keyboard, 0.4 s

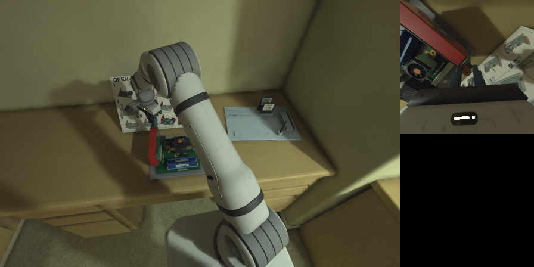R -232 637 600, 0 100 0, -80 0 59, 26. Camera 778, 0 77 64, 100 0 0

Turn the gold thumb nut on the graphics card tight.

> s1 q45
